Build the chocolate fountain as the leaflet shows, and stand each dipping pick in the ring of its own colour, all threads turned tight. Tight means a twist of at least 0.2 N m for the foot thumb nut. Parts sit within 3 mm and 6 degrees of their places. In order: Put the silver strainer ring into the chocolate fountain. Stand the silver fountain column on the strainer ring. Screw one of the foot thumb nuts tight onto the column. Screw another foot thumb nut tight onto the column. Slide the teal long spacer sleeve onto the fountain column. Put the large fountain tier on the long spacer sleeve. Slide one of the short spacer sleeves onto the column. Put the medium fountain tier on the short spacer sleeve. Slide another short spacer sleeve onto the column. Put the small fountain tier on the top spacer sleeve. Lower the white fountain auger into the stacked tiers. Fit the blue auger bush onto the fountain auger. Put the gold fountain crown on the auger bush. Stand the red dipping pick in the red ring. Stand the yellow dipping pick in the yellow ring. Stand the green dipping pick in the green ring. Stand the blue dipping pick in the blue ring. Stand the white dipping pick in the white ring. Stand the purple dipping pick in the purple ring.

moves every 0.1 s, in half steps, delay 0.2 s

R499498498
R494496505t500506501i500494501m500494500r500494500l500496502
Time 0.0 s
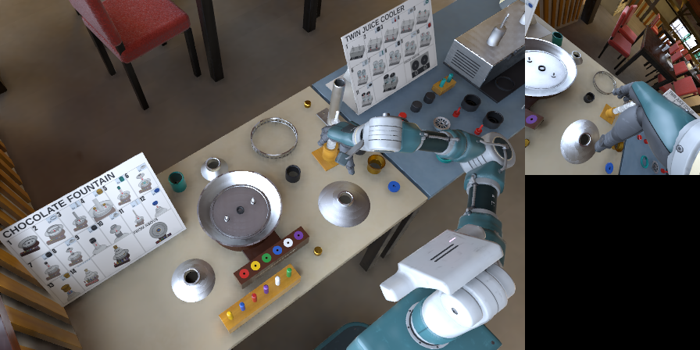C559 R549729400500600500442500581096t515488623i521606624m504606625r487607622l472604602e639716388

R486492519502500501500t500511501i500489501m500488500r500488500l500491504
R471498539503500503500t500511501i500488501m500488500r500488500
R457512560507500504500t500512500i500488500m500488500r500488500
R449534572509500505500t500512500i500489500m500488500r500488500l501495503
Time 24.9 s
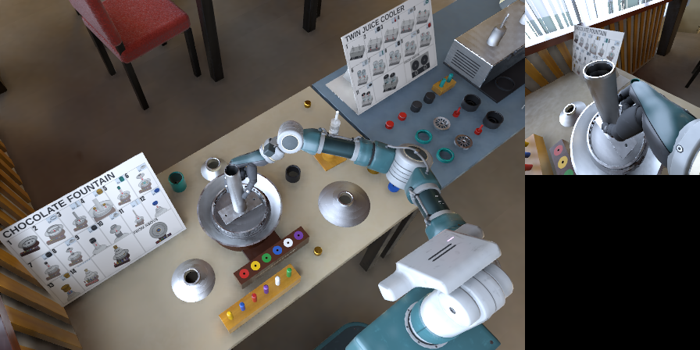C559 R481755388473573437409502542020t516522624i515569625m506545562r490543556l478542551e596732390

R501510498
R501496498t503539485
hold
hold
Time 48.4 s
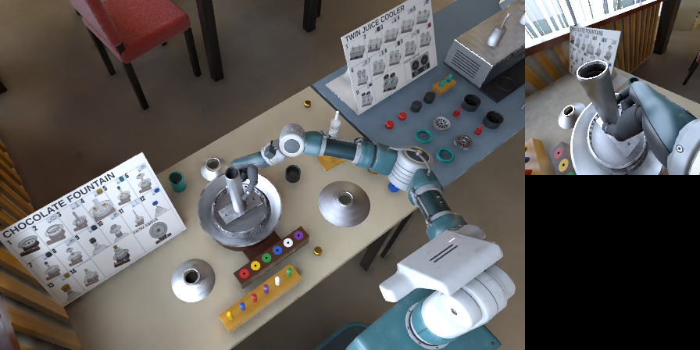C559 R481756388473572436409503542020t516522624i516569625m506545562r490543556l478542551e596733390

hold
hold
R502504501501498498500
R502504501501494498500
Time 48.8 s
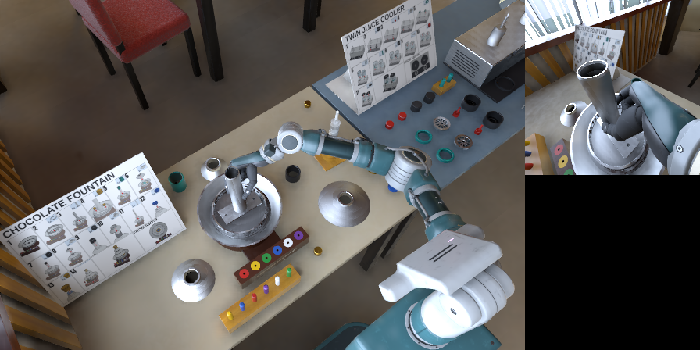C559 R481756388473572436409502541020t516522624i516569625m506545562r490543556l478542551e596733390

R499502502501492498500
R499504502502492499500
hold
Rt500538485
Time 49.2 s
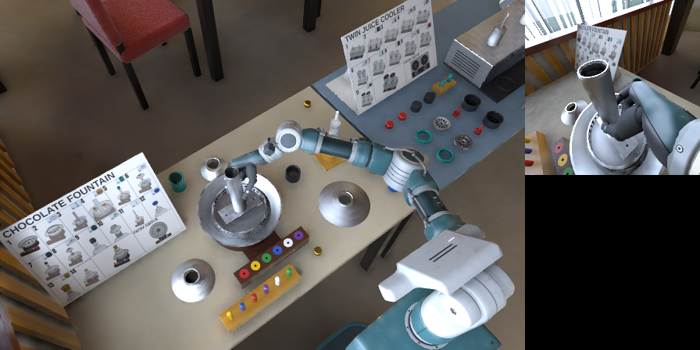C559 R481756388475572435407503538020t517522624i515569625m506545562r490543556l478542551e594733390

hold
hold
R502502499
R503500497
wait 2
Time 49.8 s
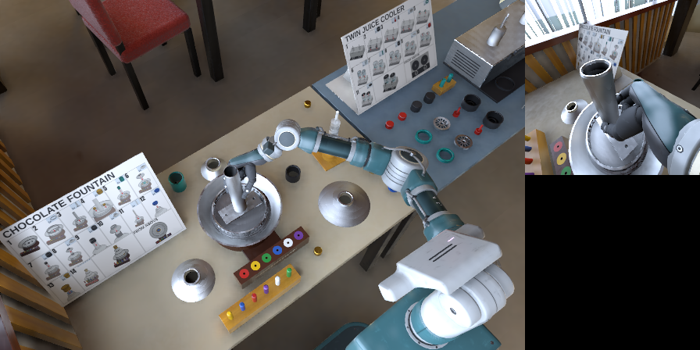C559 R481756389476572435407502536020t517522624i515569625m506545562r490543556l478542551e594733390

R502500499
hold
hold
R502498499
R502496499
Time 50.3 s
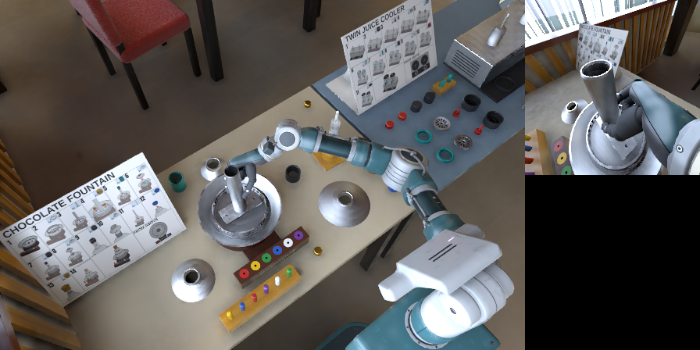C559 R481756389477572435407502536020t516522624i515569625m506545562r490543556l478542551e594733390

Rt500538485
hold
hold
hold
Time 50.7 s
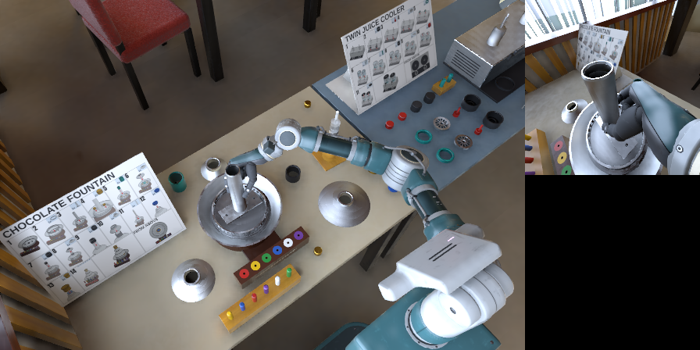C559 R481755389477572435407503536020t515522624i515569625m506545562r490543556l478542551e594732390

hold
R497496497500502500500
R497496497500504500500
R499496498499506502500
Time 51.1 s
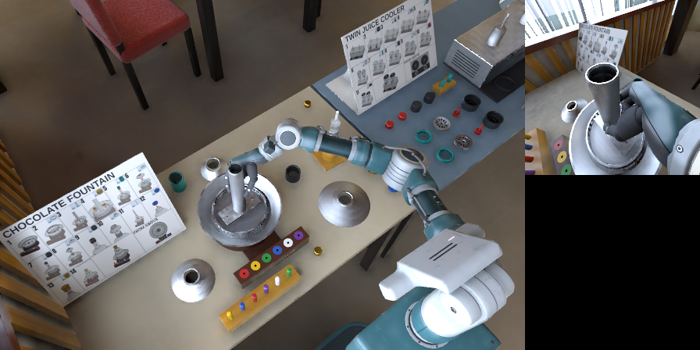C559 R481756389477572435407503537020t512522624i515569625m506545562r490543556l478542551e594732390

R499496498499506502500t506538486
hold
hold
hold
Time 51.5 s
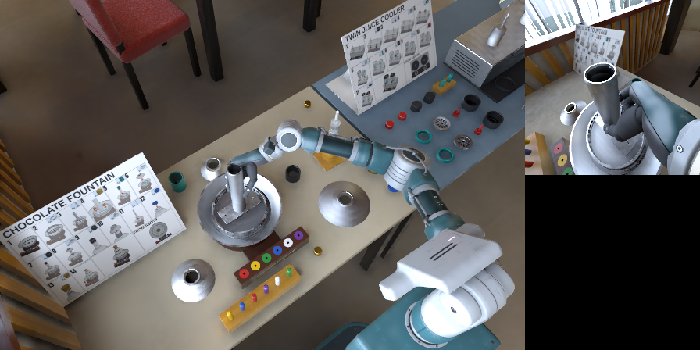C559 R481755389474572435408503540020t512522624i515569625m506545562r490543556l478542551e595733390

hold
R501500498
R501506498
R501510496t506539485
R499510496
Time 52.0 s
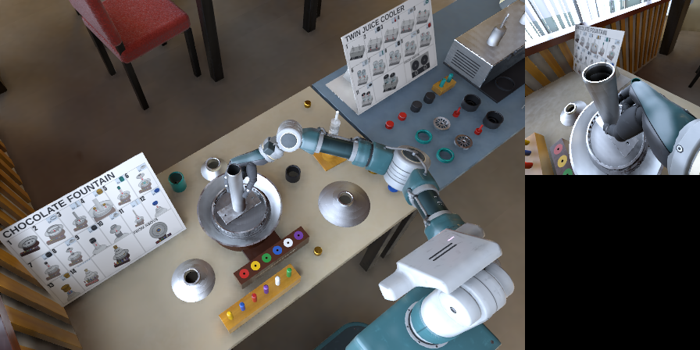C559 R481756389474572435408503540020t512522624i515569625m506545562r490543556l478542551e595733390

R499508496502502501500
R501508496
R502506494
R501504496
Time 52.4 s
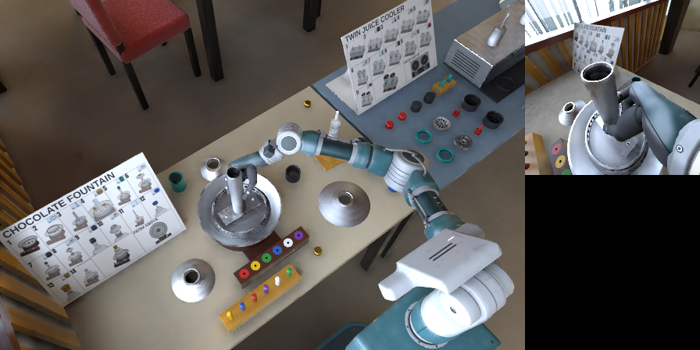C559 R481758389473572436409503541020t513522624i515569625m506545562r490543556l478542551e595734389

hold
R501500498
Rt507539485i506462483
hold
R499500498t505530491i504470489
Rt501511498i501489498
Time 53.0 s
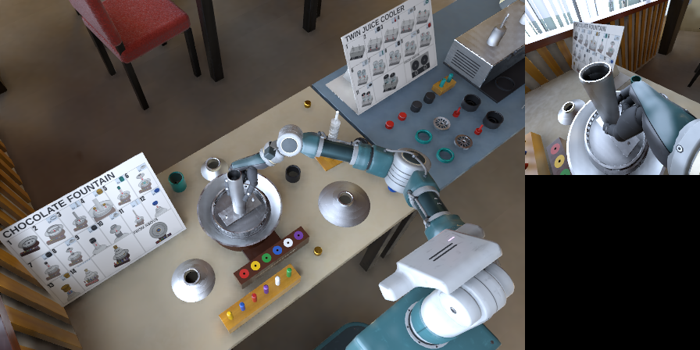C559 R481759389473572436409502541020t513522624i516569625m506545562r490543556l478542551e596735389

Rt499500500i500501500
R501502496t499499500i501501500
Rt500499500i501502500
Rt500498500i501502500
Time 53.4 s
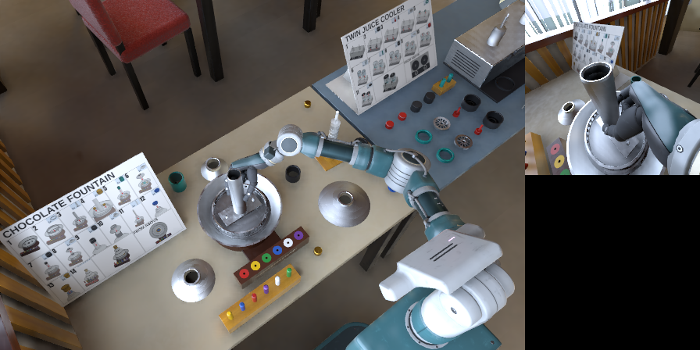C559 R481759389473572436409502541023t513520624i515571625m506545562r490543556l478542551e596735389

Rt500495499i500505500m500499502r500499501l500499501
Rt501490499i499511500m500498506r500499502
Rm500498507r500498506l500499504
Rt502495500m500499507r500499504l501499504
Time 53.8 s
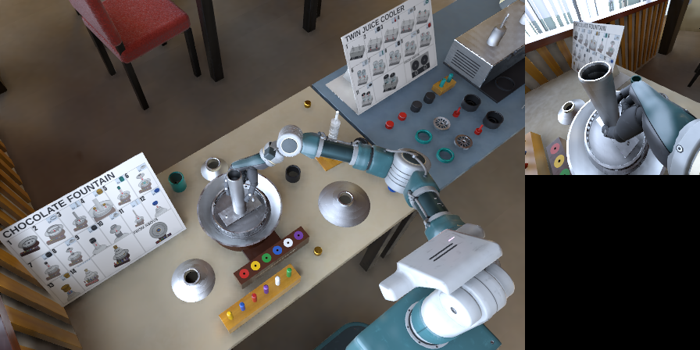C559 R481760388473572436409502541031t513515624i515577625m506544565r490542557l478541551e596735389

Rt501499501i500502500m500500506r500499507l501499506
Rr500499505
R500496500l500500503
R505488510t500501500m500500501l500500502
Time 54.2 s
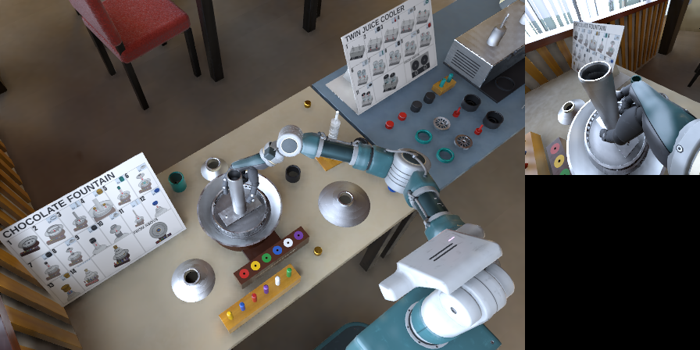C559 R481760388473572436409502541038t515509624i515583625m506543572r490541563l479539557e596735389

R509480524m500500501r500500501
R517470541
R520462550
R520462546e500474508
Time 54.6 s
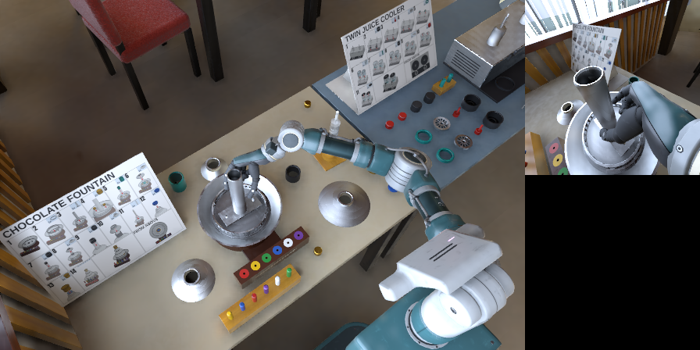C559 R483756393473572436409502541037t515510624i515583626m506543574r490540566l478539559e596733390

R515474532
R508486515
hold
hold
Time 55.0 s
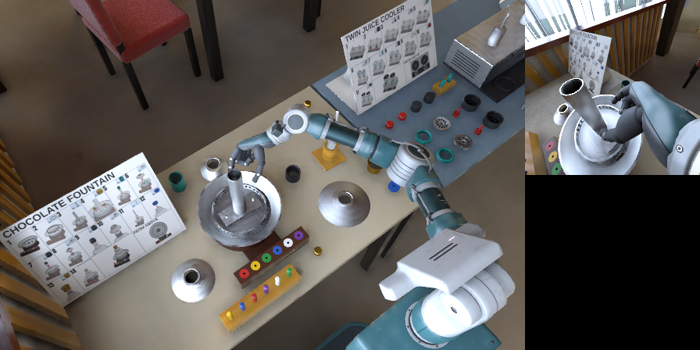C559 R486751401473572436409502541037t515511624i515583626m506543574r490540566l478539559e597730391

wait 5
Rt500499500i500501500
Rt500495501i500507501
Rt500487500i500515500
Rt500481499i500519498
Rt500483498i500515497
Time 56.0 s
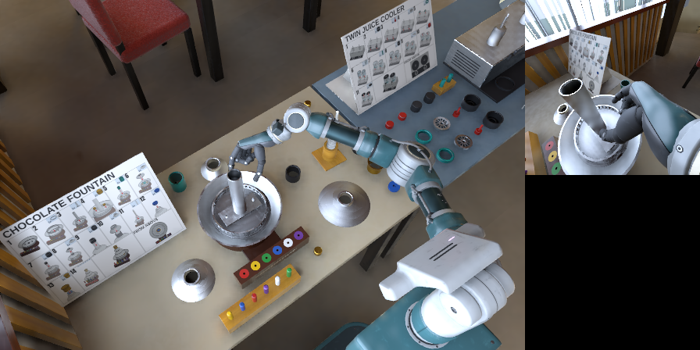C559 R486751401473572436409502541047t515505625i515591626m506543574r490540566l478539559e597729391

hold
hold
hold
hold
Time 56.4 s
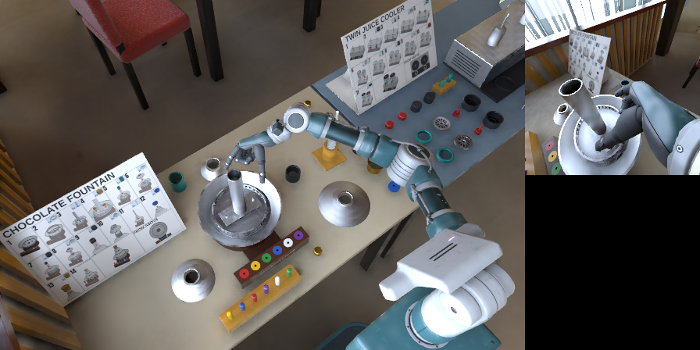C559 R486751401473572436409502541071t515488623i515605623m506543574r490540566l478539559e597729391

hold
R512492487502502499500t500507501i500491502
R526482477505506497500t500512501i500485502
R550474461507514496500t500514500i500483496
R566472447512520493500t500512495i500487491
R578482436515526492500t500511490i501489484
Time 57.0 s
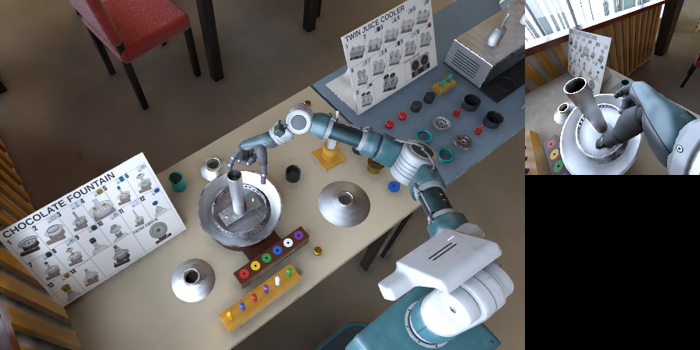C559 R490749398472574438410503544056t515497624i515594625m506543574r490540566l478539559e605728392

R580496430518530489500t501512484i501489487
R577512433517532486500t501510487i501491492
R569520437517532486500t501509491i501497497
R564530442515530484500t500504497i500497500e542488492
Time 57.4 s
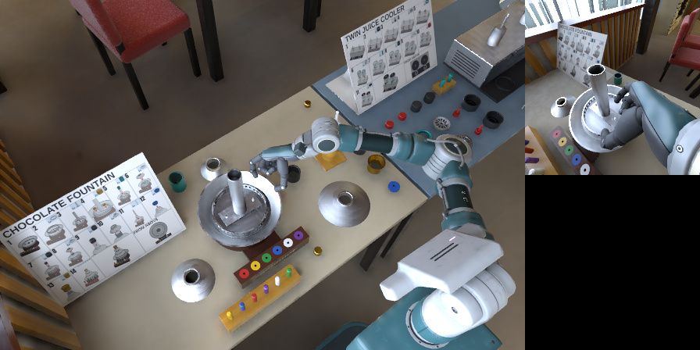C559 R505747386467582454421502561032t516513612i516577609m506543574r490540566l478539559e625722391

R559534445515530484500t500504499i500499500
R555538450513532483500i500497499
R554542452514534481500t500501500i500499500
R551548455512532481500t500501499i500497499
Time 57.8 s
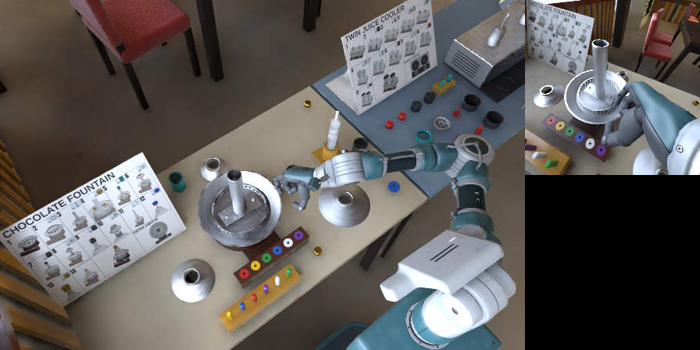C559 R517752377467589469434502575024t516519607i516574608m506543574r490540566l478539559e630721390

R549554456511532478500t501500500i500501500
R546560458511532478500i500501500
R544566457511532478500e448538501
R541576460509532478500e443546495
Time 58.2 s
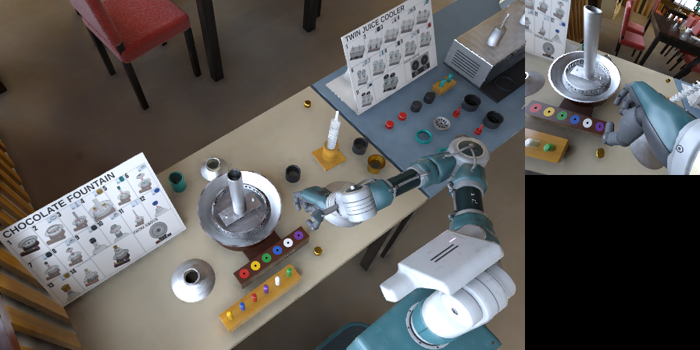C559 R528762369472595484454501589021t516521606i517571607m506543574r490540566l478539559e628725390

R538586464507532477500e443556489
R530592469504530478500e450560485
R522590477504526480500
R510572486504518487500
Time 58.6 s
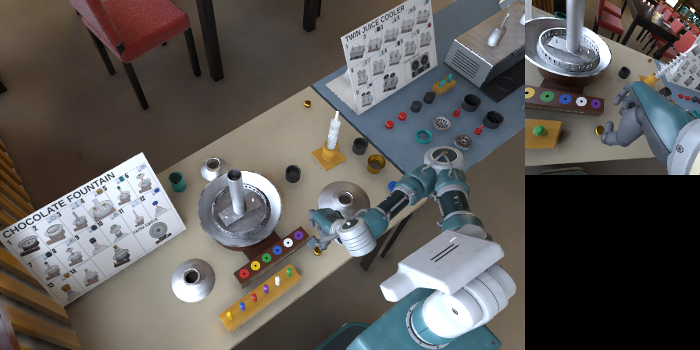C559 R538779361485599496478501598022t517521606i517573607m506543574r490540566l478539559e615738388

R504550493502510492500
R501526496501504496500
hold
hold
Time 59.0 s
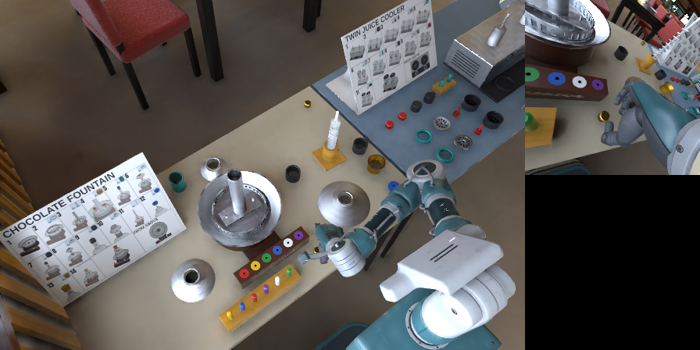C559 R541793359493600499490500599022t517521607i517573607m506543574r490540566l478539559e611745385

hold
hold
R498510501
R496522505
R496534505
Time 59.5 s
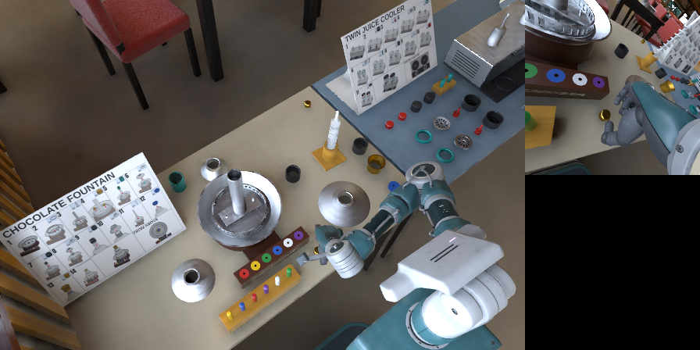C559 R541793359493600499490500599022t517521607i517573607m506543574r490540566l478539559e611745385

R499540502t500503500i500497500
R501538498t501509500i501492500e506508495
R501530498t500512500i501488500
R499516498
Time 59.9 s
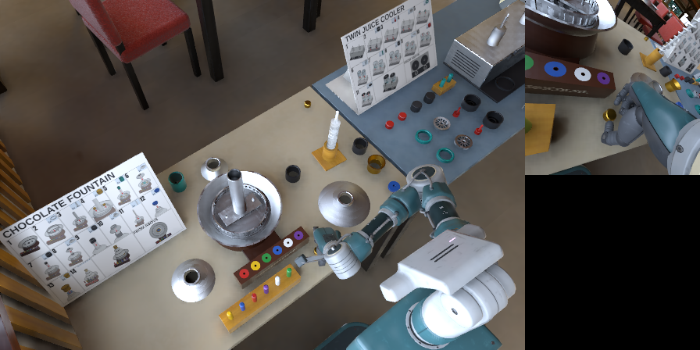C559 R540801360494600499490500599020t517522607i517572607m506543574r490540566l478539559e612747384

Rt500505500i500498500
Rt500496499
Rt500498498i501496497m500500497r500500497l501500498
Rt500500498i501494497
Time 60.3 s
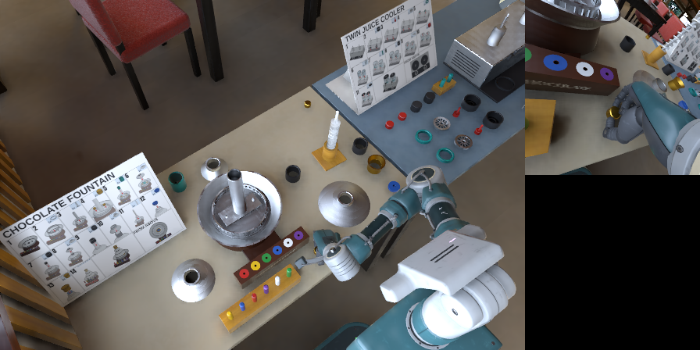C559 R540803360493600499490500599010t517529607i517565608m506543574r490540566l478539559e612748384

Rt500501499i501496498m500500497r500500497l501500497
Rt500503499i500496499m500500497r500500497
Rt500501500i500497500m500500497r500500497l500500498
Rm500500497r500500497l500500498
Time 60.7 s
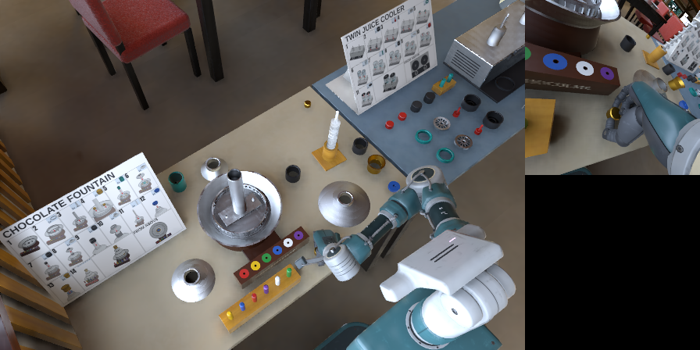C559 R540804360493600499490500599011t517527606i518563607m506543570r490540562l479539556e612748384

Rt500501499m500500497r500501498l500501498
Rm500501498
R498500499
hold
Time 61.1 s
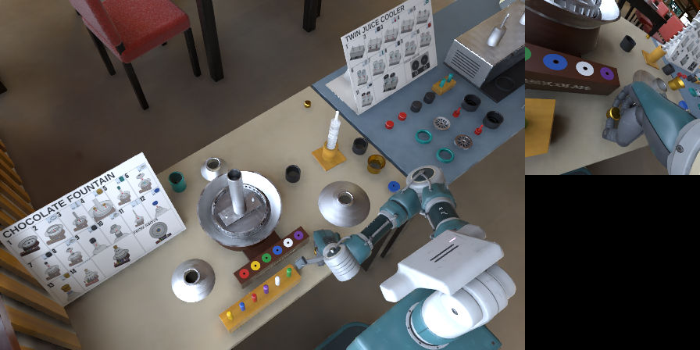C559 R540804360493600499490500599011t518527606i518563608m506543567r490541560l479540554e612748384

hold
hold
R501500498
R501500496
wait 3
R501486498
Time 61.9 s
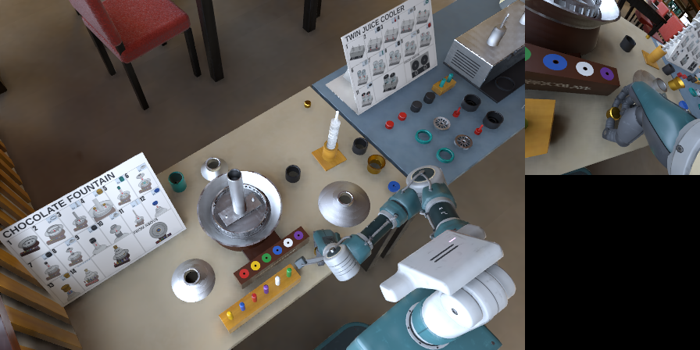C559 R540804360493600499490500599011t518527606i518563608m506544566r490541560l479540554e612748384

R499466498
R495440503
R489422507e488466517
R477412520e481456521
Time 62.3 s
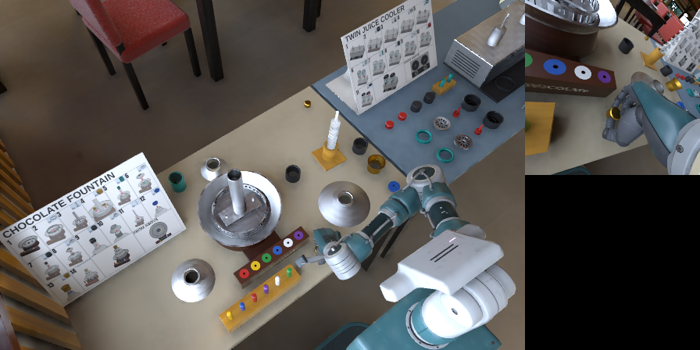C559 R540799360493600499490500599011t518527606i518563608m506544566r490541560l479540554e612747384

R460412534e475454522
R444422548500496500500e475456520
R434434557502488501500e480454519
R427450561502478501500e487454517
